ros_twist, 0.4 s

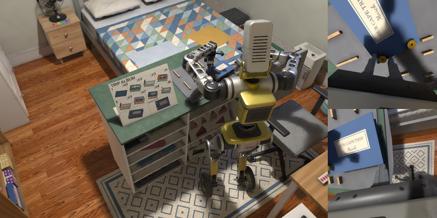R 517 -131 874, 21 28 -94, 48 -86 -15, 0. L 536 77 888, 0 0 -100, -97 25 0, 33. Base. Camera -1004 633 2245, 66 -8 -75, -16 -99 -3

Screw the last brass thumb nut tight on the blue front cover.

right_twist: {linear: {x: 0.000, y: 0.000, z: 0.000}, angular: {x: 0.00, y: 0.00, z: 0.00}}
right_gripper: {position: 0.000}
left_twist: {linear: {x: 0.000, y: 0.000, z: 0.000}, angular: {x: 0.00, y: 0.00, z: 0.78}}
left_gripper: {position: 0.033}
cmd_vel: {linear: {x: 0.000, y: 0.000}, angular: {z: 0.000}}
